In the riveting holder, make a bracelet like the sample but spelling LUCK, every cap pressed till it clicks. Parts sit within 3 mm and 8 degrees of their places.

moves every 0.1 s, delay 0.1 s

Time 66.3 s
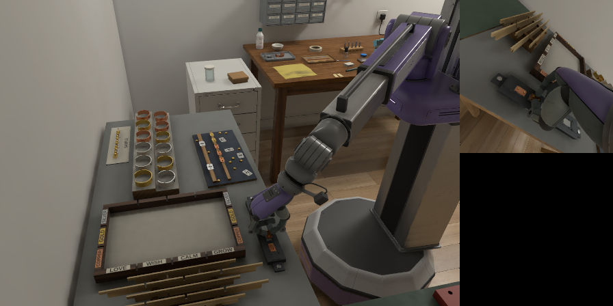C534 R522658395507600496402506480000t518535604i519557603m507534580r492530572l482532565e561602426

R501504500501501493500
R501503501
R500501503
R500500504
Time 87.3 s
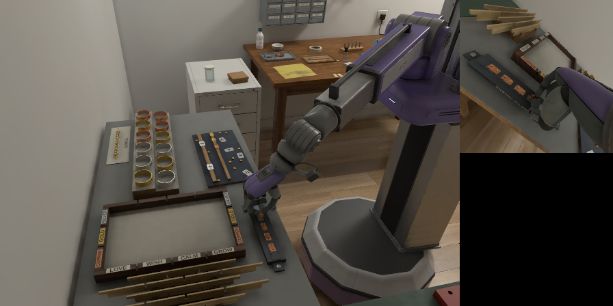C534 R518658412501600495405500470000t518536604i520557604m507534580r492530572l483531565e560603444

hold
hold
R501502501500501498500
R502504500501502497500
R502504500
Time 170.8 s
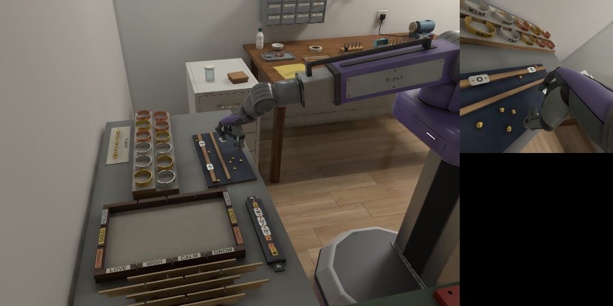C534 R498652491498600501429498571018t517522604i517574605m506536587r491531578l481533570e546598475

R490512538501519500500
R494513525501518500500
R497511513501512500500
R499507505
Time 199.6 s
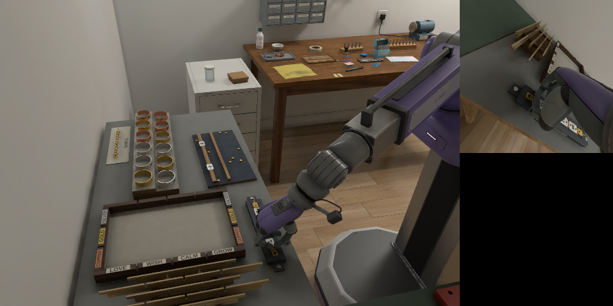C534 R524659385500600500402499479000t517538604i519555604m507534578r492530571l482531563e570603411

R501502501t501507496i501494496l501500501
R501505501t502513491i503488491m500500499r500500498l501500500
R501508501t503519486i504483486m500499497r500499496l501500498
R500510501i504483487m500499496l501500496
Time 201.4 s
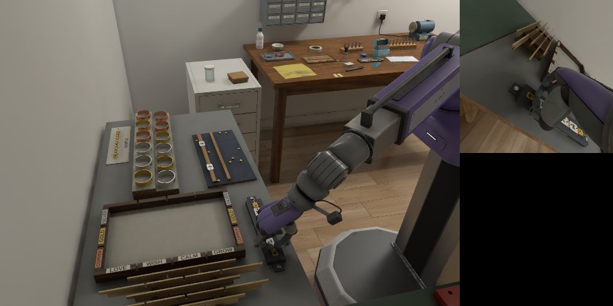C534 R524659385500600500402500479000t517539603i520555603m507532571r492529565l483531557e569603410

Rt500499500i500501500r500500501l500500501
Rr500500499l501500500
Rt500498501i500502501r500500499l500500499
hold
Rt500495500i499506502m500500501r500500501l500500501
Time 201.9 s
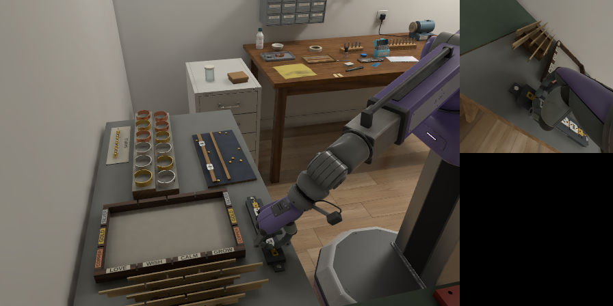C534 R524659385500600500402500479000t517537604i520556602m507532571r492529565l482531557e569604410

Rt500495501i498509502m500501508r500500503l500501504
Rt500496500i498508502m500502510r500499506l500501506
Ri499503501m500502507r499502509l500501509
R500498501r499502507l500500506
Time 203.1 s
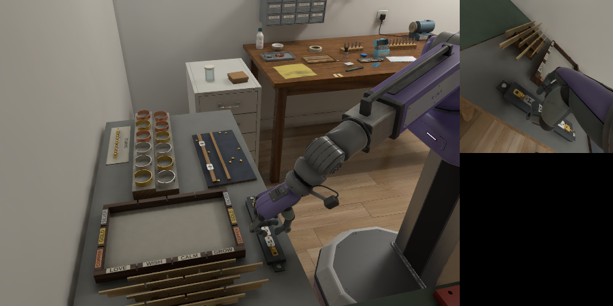C534 R523653393500600500402500479003t517532604i518564605m507535585r491531578l482533570e569599415

R491496554
R491499554
R491499554
R491499554
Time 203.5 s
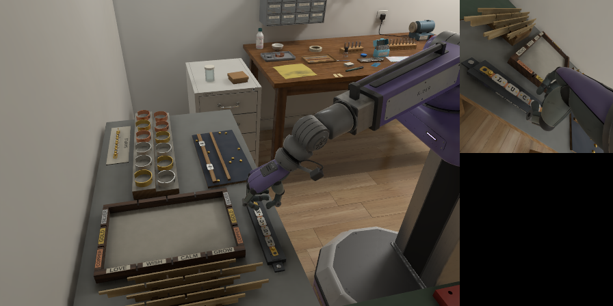C534 R519652413500600500402500478003t517532604i518564605m507536587r491531578l482533570e568597433

R491499555500499500500
R491499554
R492500554
R492500554
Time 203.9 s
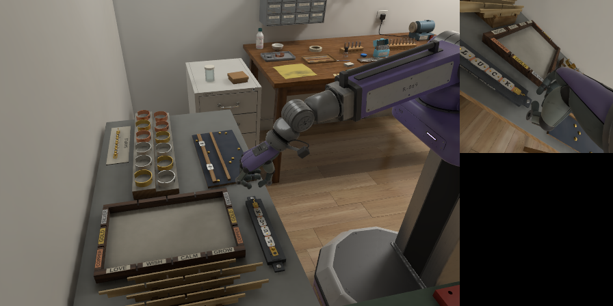C534 R516652434500600499403500477003t517532604i518564605m507536587r491531578l482533570e565597450

R492499553
R491499553501499500500
R491500554
R491503553
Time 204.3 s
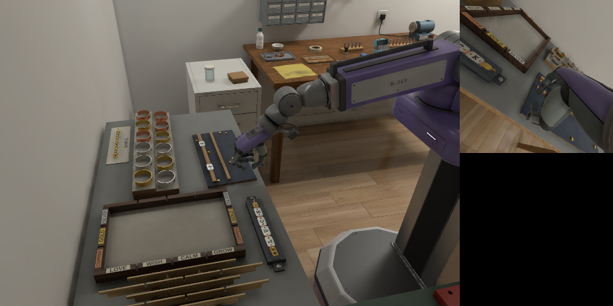C534 R512652455500600500403500476003t517532604i518564605m507536587r491531578l482533570e563597467

R492507552
R493510543
R495512531
R497510518500499501500
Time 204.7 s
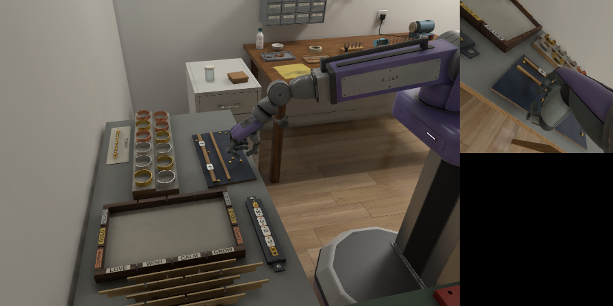C534 R509655474500600500403500476003t517532604i518564605m507536587r491531578l482533570e560599483

R499508509
R500504503
hold
hold
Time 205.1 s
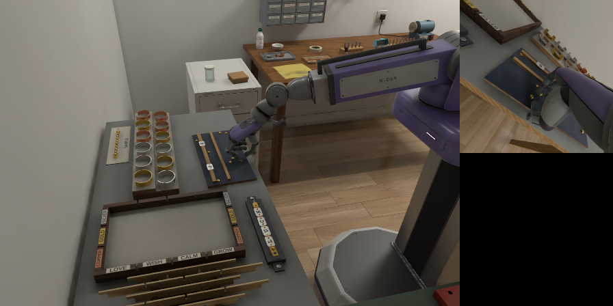C534 R508658477500600500403500475003t517532604i518564605m507536587r491531578l482533570e559602487

hold
R501500501
R500502499
R497505496
R496506495
R498506497
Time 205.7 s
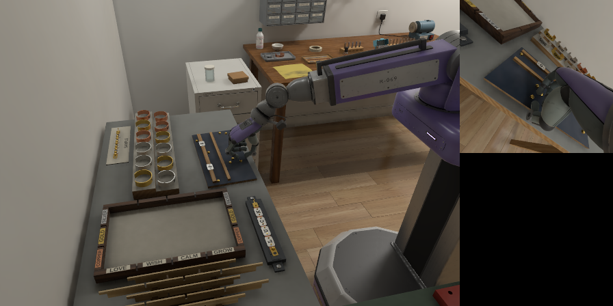C534 R508659476500600500403500475003t517532604i518564605m507536587r491531578l482533570e559603486

R500504499
hold
hold
hold
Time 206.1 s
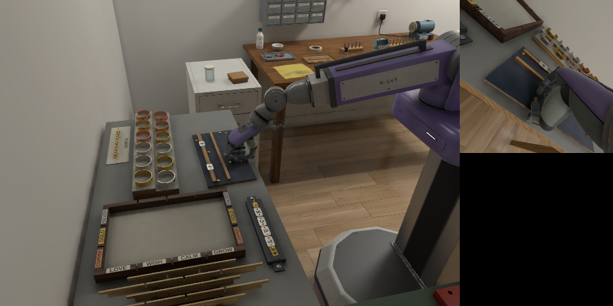C534 R507661475500600500403500475003t517532604i518564605m507536587r491531578l482533570e558604485

Rt500503500i500496499
Rt500505500i501495499
Ri501495499
Ri501495499
Ri500495499
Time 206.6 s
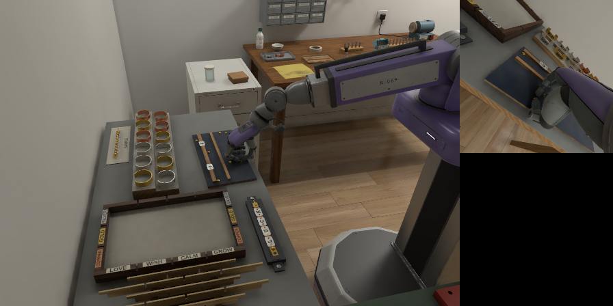C534 R507661475500600500403500475000t517536604i519559604m507536587r491531578l482533570e558604485

Rt500501500i500495499
Rt500502500i500496499
Rt500503500i500497499
Rt500500499i500499499
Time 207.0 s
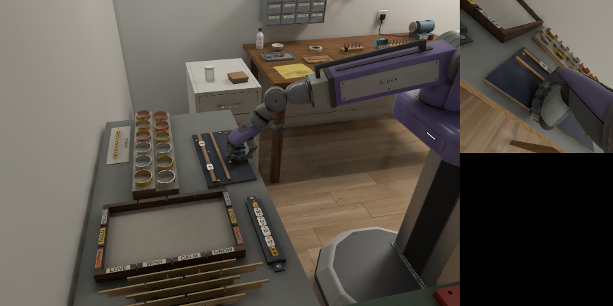C534 R507661475500600500403500475000t517538604i519554603m507536587r491531578l482533570e558604485

R501499501t501501498i501497498m500499497r500499497l501499499
R500497501m500498496r500499496l501499497
R500495501t501502499m500498496r500499496l501499496
R500492500t500502499m500499496r500499496
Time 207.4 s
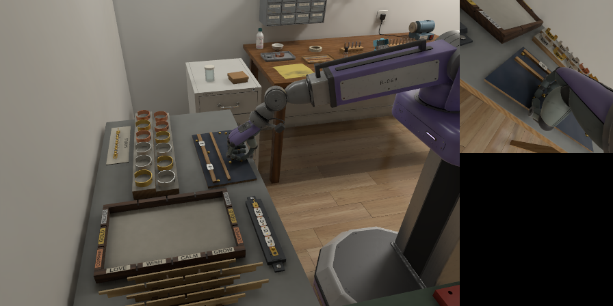C534 R507660475500600500403500475000t518537604i520554603m507535584r492531576l482532568e558604485

R501489500m500499497r500499496l501500497
R501489500m500500497r500499496
hold
hold
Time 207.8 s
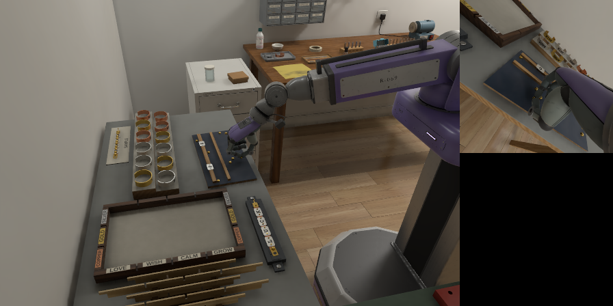C534 R507657475500600500403500475000t518538604i520554603m507534580r492530572l483531564e558601485

hold
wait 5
R501495496500501500500
R503490489
R505488476
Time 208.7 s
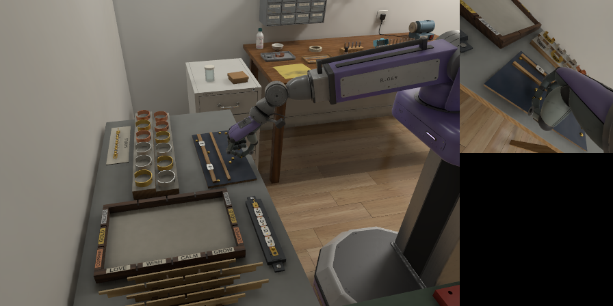C534 R507656474500600500403500476000t518538604i520554603m507534579r492529572l483531564e558601485

R507489464
R509492454
R510495450500501500500
R511498448
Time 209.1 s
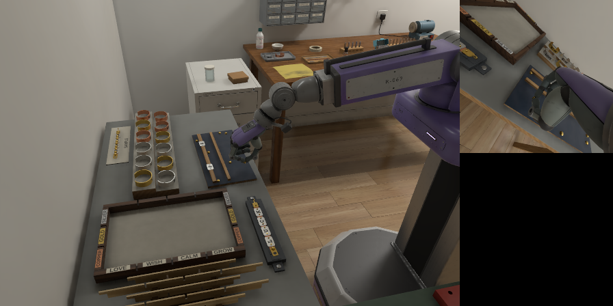C534 R510652460500600500403500476000t518538604i520554603m507534579r492529572l483531564e561597474

R510499448
R510500448
R510500449
R510500448499501500500
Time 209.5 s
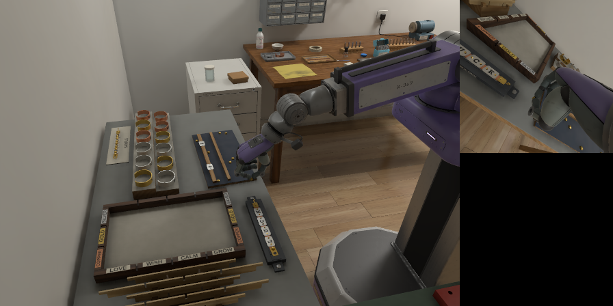C534 R514652439500600501403500477000t518538604i520554603m507534579r492529572l483531564e564597458

R510499449
R510499449
R511499448
R510499448
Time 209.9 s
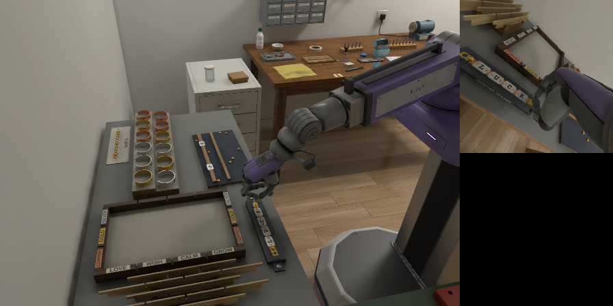C534 R518652418500600501402500478000t518538604i520554603m507534579r492529572l483531564e566597441

R510500449
R510502450499501499500
R509504453
R507507463
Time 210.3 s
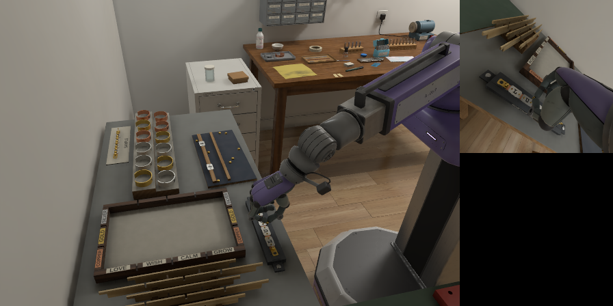C534 R521653398500600500402500479000t518538604i520554603m507534579r492529572l483531564e568598424

R505508475
R503507487
R502505495500500500500
hold
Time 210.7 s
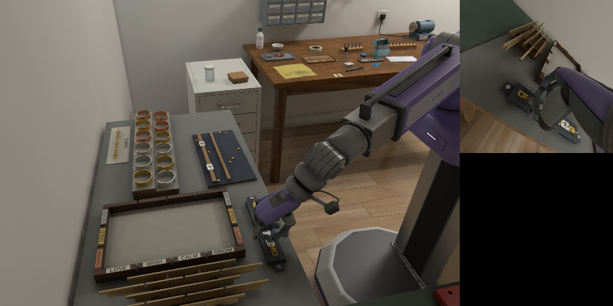C534 R523656388500600500402500479000t518538604i520554603m507534579r492529572l483531564e569601414

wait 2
R500499501
hold
R500500501
R500503501
R500505502
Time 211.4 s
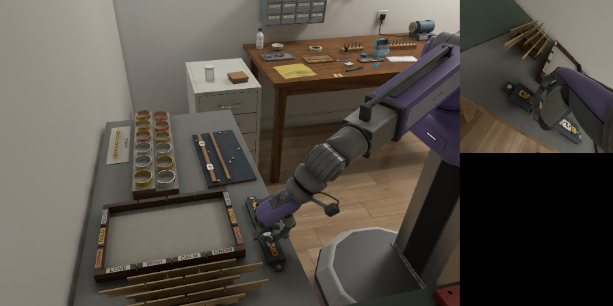C534 R523657388500600500402500479000t518538604i520554603m507534579r492529572l483531564e569601413

R500505502
R501503501
hold
hold
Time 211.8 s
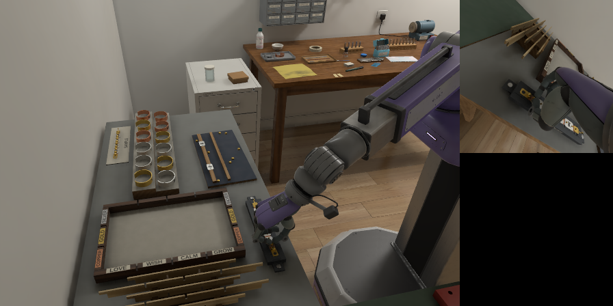C534 R523659389500600500402500479000t518538604i520554603m507534579r492529572l483531564e569603413

hold
R500503501t500507495i501494496r500500498
R500505501t501513491i502488492m500499498r500500497l501500500
R500508501t502519486i504483486m500499496r500499496l501500498
